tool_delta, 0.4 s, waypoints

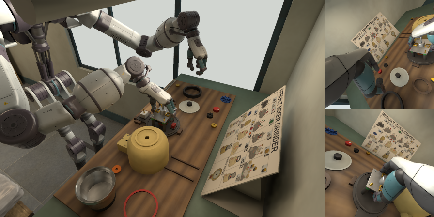R -8 550 644, 6 100 -6, 83 -8 -55, 57, tips 22 21 153, 33 100 155, 9 95 154. L 160 434 845, 0 100 1, -50 -1 86, 13, tips 24 -35 133, 26 -82 136, 9 -55 92. Base. Camera 629, -1 62 78, 100 2 0

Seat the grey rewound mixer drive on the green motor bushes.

R501498496500500499485t502513498i499492500m500495498 L501500500500500499501t500501500i500499500m500500499
